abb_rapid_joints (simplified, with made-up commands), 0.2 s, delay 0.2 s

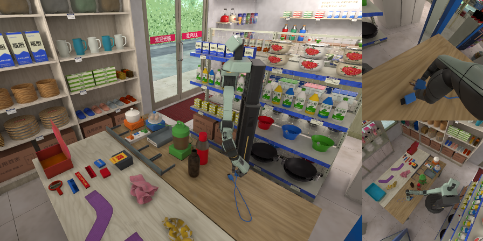R joints -86 45 65 27 -108 -60, 39 617 80, 15 -24 -96, -91 35 -23, 15, tips 19 32 148, 20 78 150, 9 54 76, -14 52 68. Torso joints 576. Base. Camera 293 1626 1043, 10 -86 -49, -99 -11 -1
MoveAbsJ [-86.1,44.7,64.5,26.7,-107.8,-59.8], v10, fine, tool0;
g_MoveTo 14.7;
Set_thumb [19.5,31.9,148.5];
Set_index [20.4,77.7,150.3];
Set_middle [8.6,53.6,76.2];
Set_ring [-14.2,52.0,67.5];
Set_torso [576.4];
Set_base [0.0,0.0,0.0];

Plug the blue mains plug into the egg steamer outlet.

MoveAbsJ [-91.1,36.6,78.3,24.8,-103.0,-37.8], v300, fine, tool0;
g_MoveTo 0.5;
Set_thumb [21.7,57.8,140.7];
Set_index [24.6,51.8,141.2];
Set_middle [8.6,53.1,76.4];
Set_ring [-13.8,51.4,67.8];
